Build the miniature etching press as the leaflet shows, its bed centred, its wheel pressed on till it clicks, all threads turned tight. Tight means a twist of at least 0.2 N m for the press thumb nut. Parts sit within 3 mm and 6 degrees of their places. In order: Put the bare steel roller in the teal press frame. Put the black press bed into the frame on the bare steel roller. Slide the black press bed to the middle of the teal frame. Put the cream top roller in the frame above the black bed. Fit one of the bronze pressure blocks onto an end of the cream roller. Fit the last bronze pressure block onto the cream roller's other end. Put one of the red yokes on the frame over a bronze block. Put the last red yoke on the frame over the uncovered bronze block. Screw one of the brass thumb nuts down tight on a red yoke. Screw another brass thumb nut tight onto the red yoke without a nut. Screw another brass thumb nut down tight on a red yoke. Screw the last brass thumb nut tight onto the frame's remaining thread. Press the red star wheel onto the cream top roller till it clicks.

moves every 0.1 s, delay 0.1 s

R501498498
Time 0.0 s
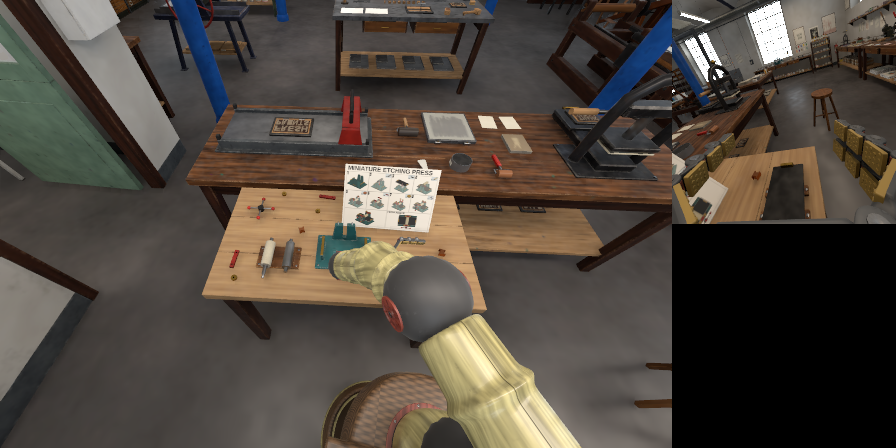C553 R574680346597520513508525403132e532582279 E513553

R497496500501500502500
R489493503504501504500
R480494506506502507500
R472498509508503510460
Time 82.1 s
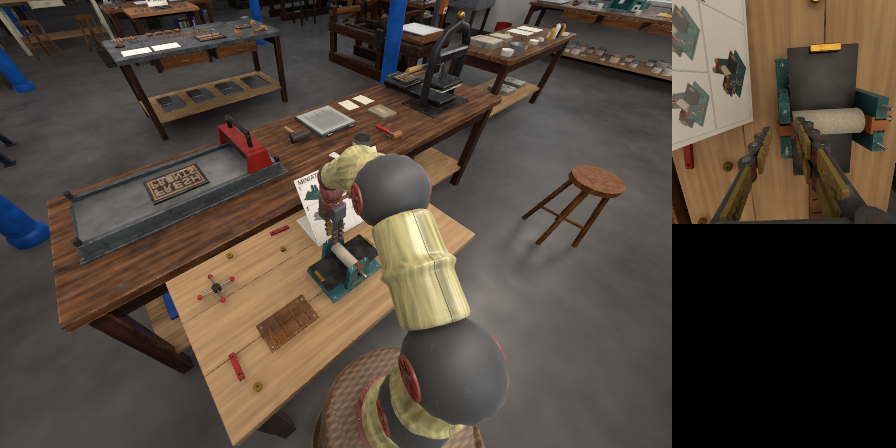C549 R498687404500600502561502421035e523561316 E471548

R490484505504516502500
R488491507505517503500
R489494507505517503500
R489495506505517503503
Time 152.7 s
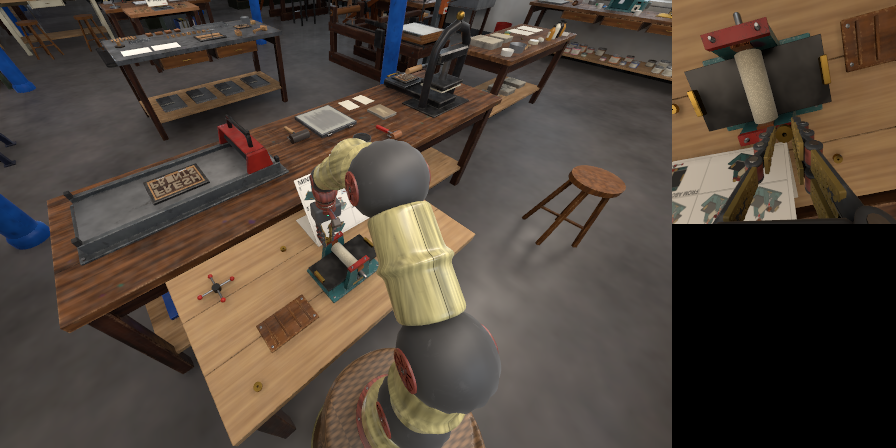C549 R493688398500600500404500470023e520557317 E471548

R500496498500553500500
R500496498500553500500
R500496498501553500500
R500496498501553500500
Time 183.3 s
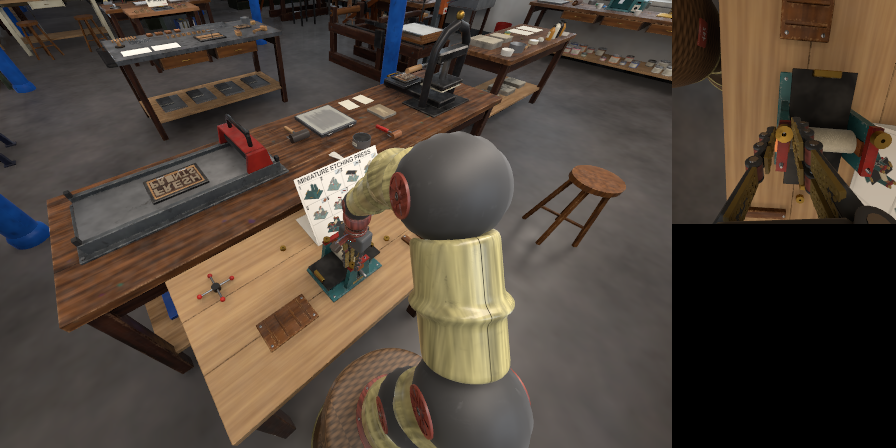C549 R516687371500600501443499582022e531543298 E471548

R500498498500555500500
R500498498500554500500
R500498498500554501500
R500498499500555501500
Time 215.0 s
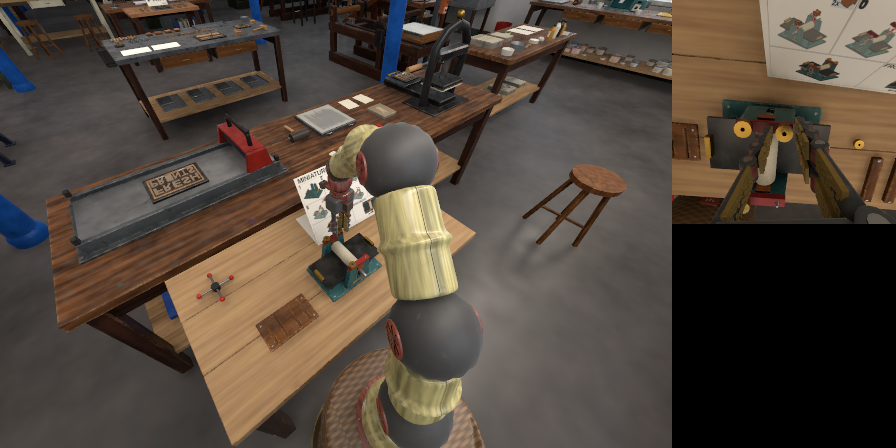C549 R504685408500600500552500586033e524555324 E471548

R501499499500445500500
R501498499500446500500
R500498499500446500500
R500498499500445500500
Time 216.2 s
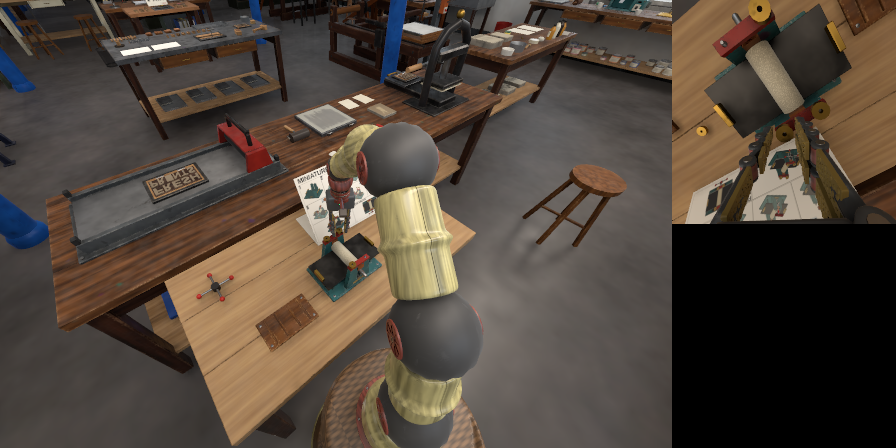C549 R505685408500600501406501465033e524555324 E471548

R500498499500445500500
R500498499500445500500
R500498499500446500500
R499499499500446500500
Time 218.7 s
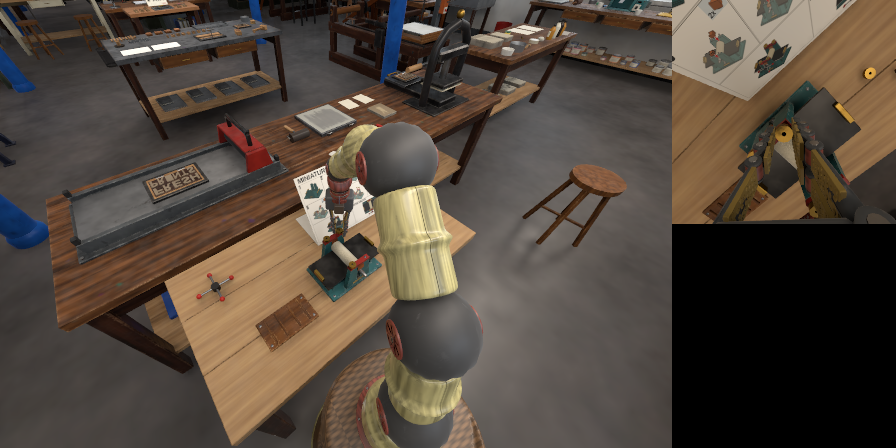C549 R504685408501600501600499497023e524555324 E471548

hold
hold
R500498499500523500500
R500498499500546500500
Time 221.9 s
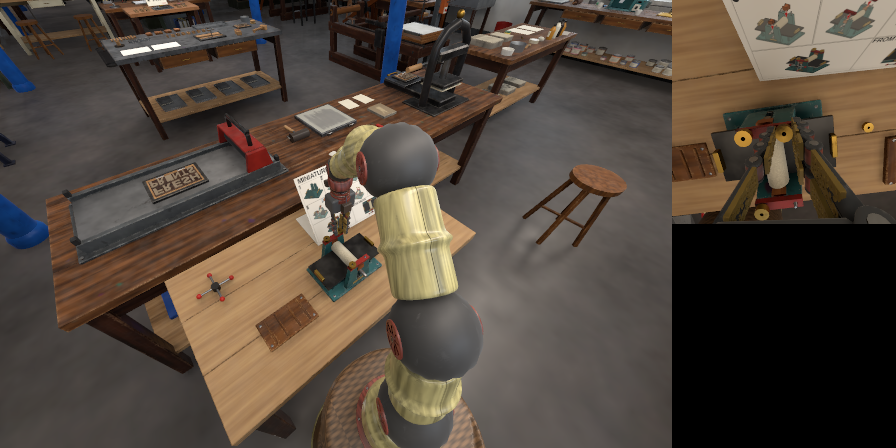C549 R505686408500600500588500548023e524555324 E471548

hold
hold
hold
R500498499500496500500
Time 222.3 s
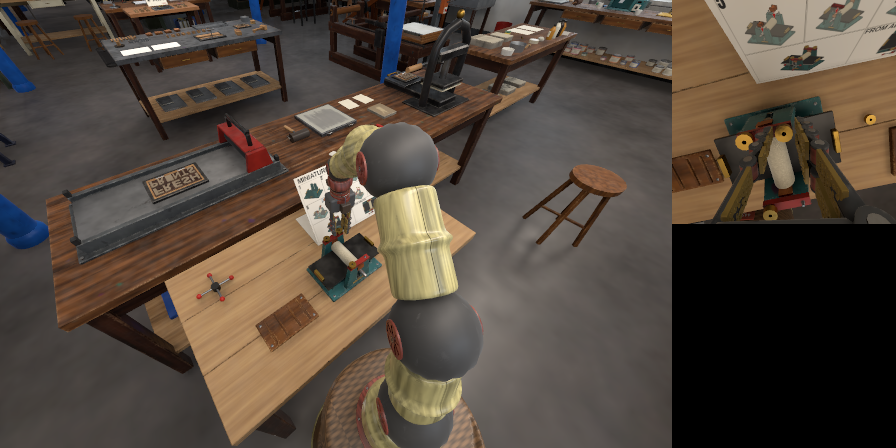C549 R505685408500600500588500547033e524555324 E471548

R500498499500477500500
R500498498500457500500
R501499498500448500500
R501499499500446500500
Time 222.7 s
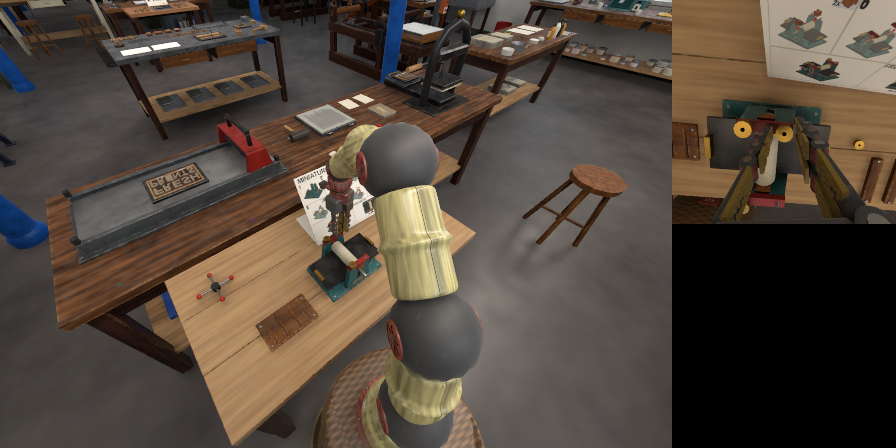C549 R505685408500600500552499586033e524555324 E471548

R501498499500445500500
R500498499500445500500
R500498499500446500500
R500499499500446500500
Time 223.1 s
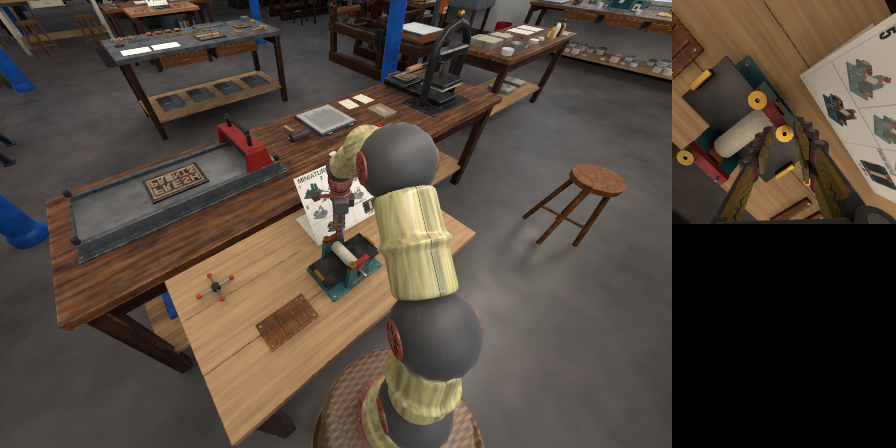C549 R505685408500600501472499596033e524555324 E471548

R501498500500445500500
R501498500500445500500
R500498499500446500500
R500499499500446500500
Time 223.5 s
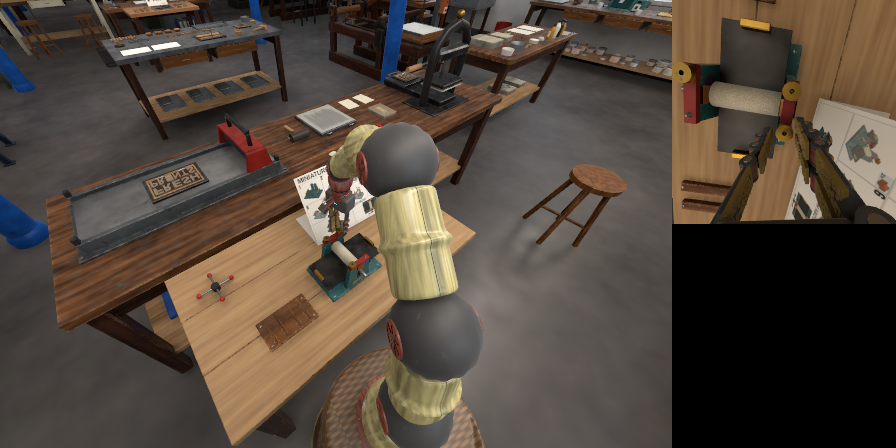C549 R505685408500600501411500545033e524555324 E471548

R500499499500445500500
R500498499500445500500
R500498499500446499500
R500498499500446499500
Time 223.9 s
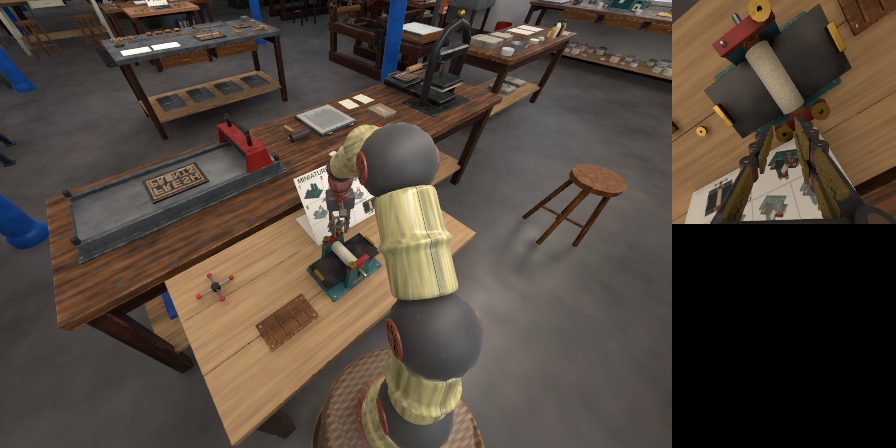C549 R505685408500600501406501465033e524555324 E471548

R500499499500446500500
R500498499500445500500
R500498499500445500500
R500498499500446500500
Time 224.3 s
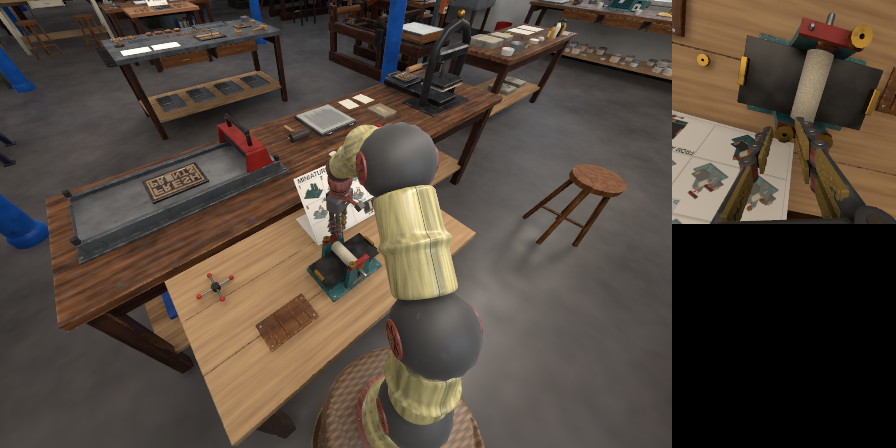C549 R504685408500600501462501407033e524555324 E471548

R500499499500446500500
R500499499500445500500
R500498498500445500500
R500498498500446500500
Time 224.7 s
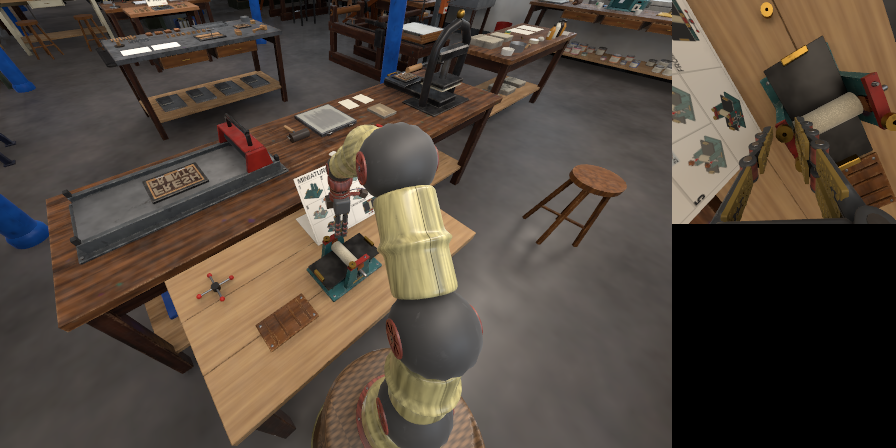C549 R504685408500600501542501409033e524555324 E471548

R500498498500446500500
R500499499500446500500
R500498499500445500500
R500498498500449500500
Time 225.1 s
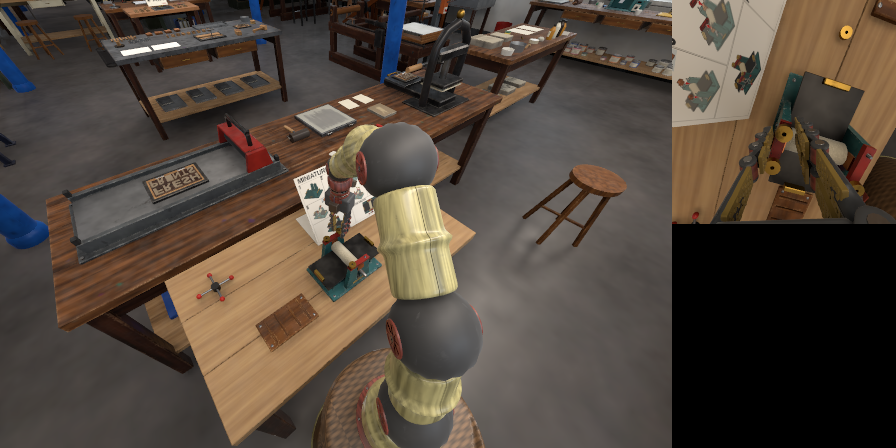C549 R504685408500600500595500469033e524555325 E471548

R500498498500469500500
R500499498500489500500
hold
R501498499500500500467
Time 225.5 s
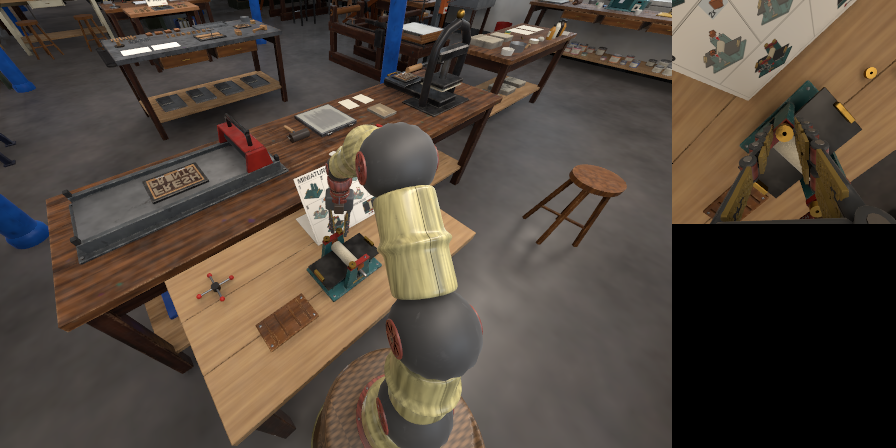C549 R504686408500600500600500497033e524555324 E471548

hold
hold
hold
hold
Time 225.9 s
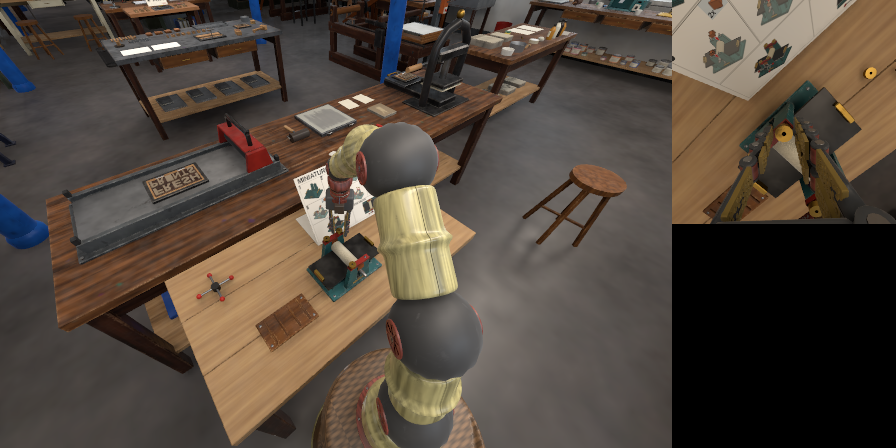C549 R504685408500600500600500497028e524555324 E471548

R500499499
hold
hold
hold
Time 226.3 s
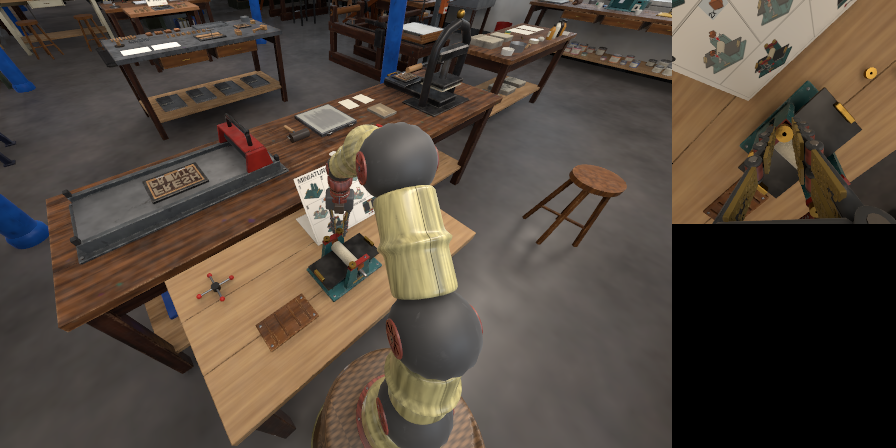C549 R504685408500600500600500497023e524555324 E471548

hold
hold
hold
R500498499500523500500
R500498499501546500500
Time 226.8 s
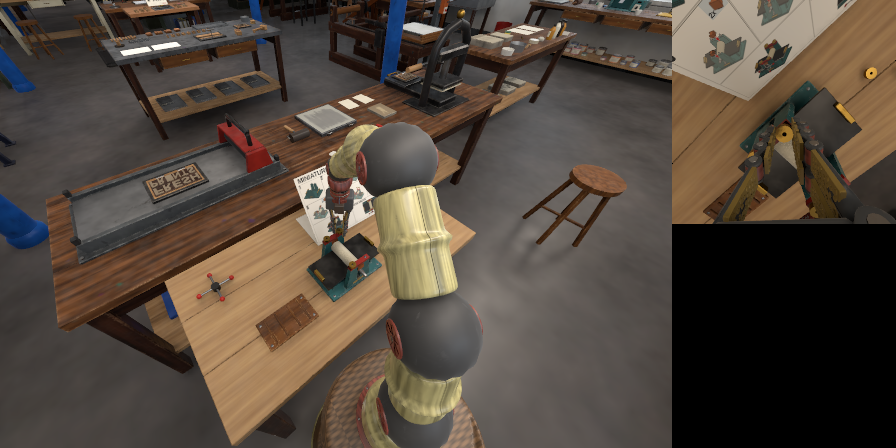C549 R504685408500600500600500493023e524555324 E471548

R500498499501554500500
R500498499500554500500
R500498499500554500500
R500498499500555500500
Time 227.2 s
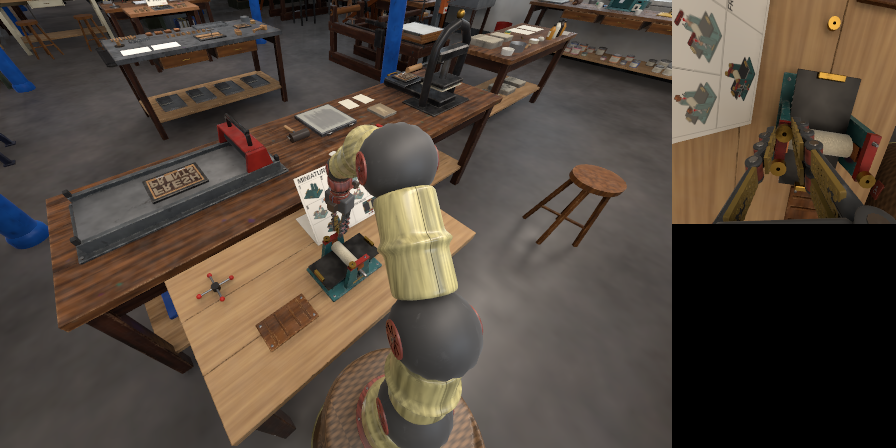C549 R504685408500600501571500430023e524555324 E471548

R501498499500555500500
R501498499500555500500
R501498499500554500500
R501498499500554500500
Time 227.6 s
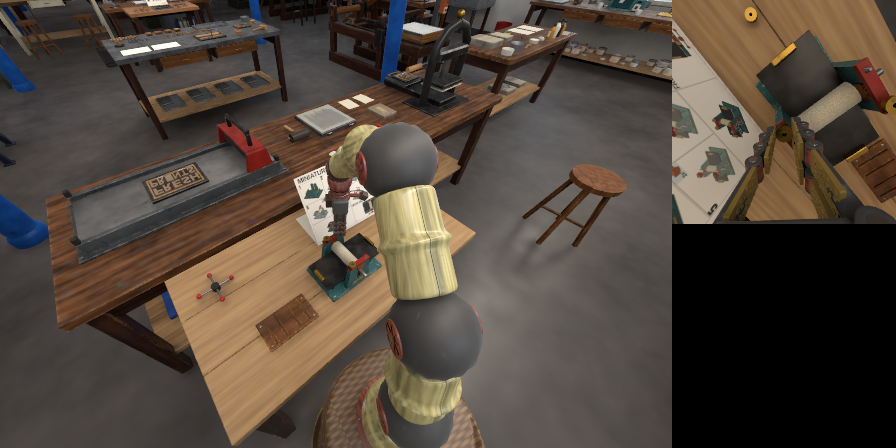C549 R504685408500600500487501401023e524555324 E471548

R501498499500555500500
R501498499501555500500
R501498499501554500500
R501498499500554500500
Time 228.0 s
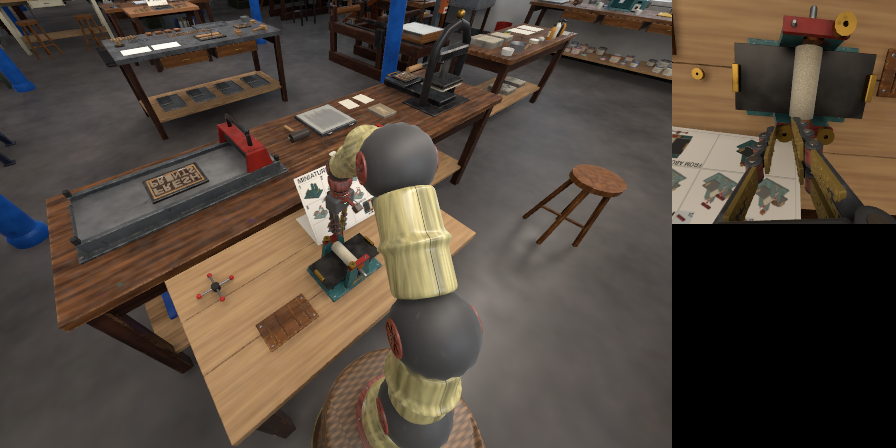C549 R505686408500600501418501442023e524555324 E471548

R501498499500555500500
R501498499501555500500
R501498499501555500500
R501498499500554500500
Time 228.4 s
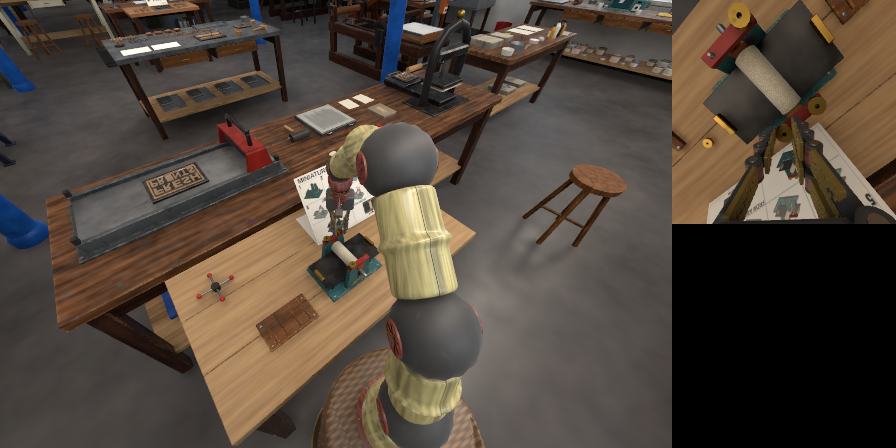C549 R505686408500600501402500521023e524555324 E471548

R501498499500554500500
R501498499501555500500
R501498499501555500500
R501498499500554500500
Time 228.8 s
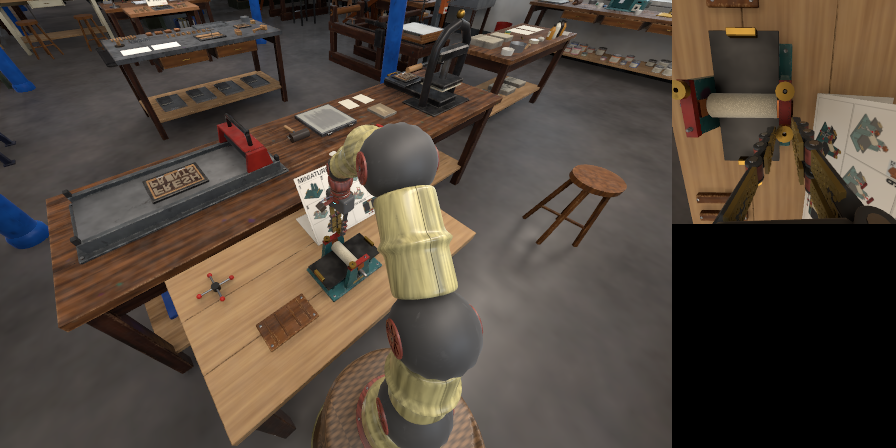C549 R505686408500600501449500586023e524555324 E471548

R501498499500554500500
R500498499501555500500
R500498499501555500500
R500498499500555500500
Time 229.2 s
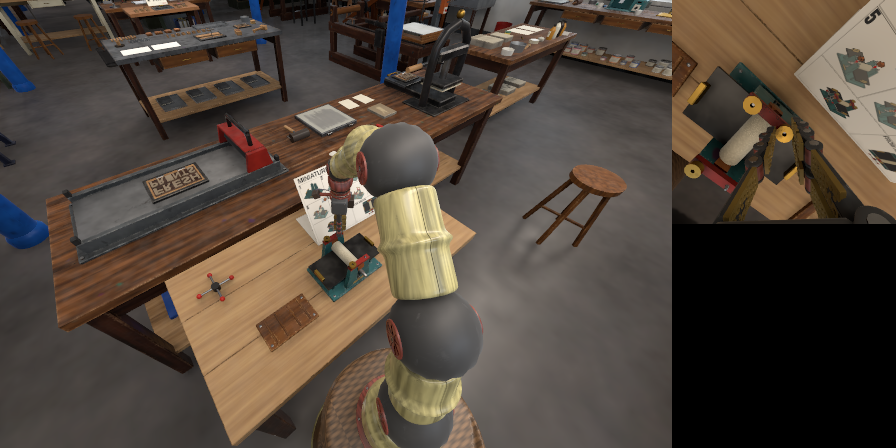C549 R505686408500600501528499596023e524555324 E471548

R501498499500554500500
R501498499500550500510
R501498499500532500500
R501498499500512500500
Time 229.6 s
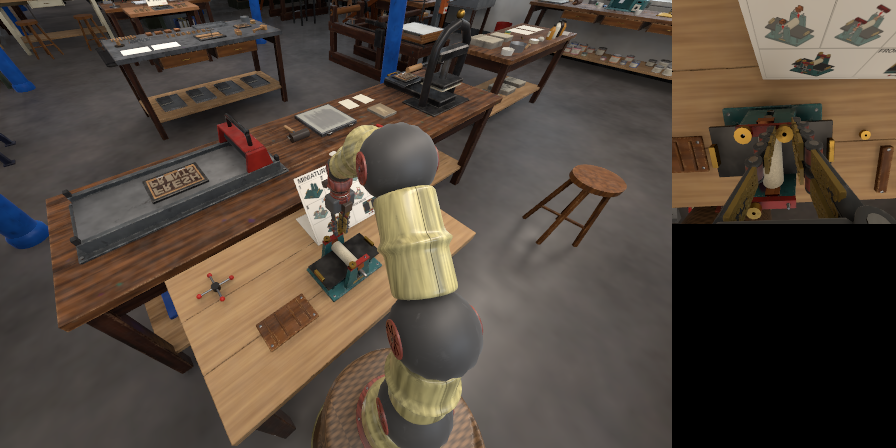C549 R505686408500600500586500551023e524555324 E471548

hold
R500498498
hold
R500499499500496500500
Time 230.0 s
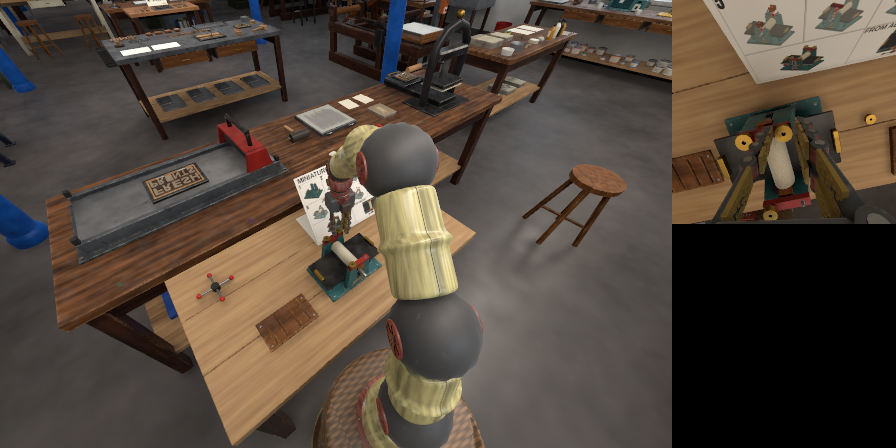C549 R504686408500600500588500547033e524555324 E471548

R500499499500477500500
R500499499500457500500
R501498499500447500500
R501498499500445500500
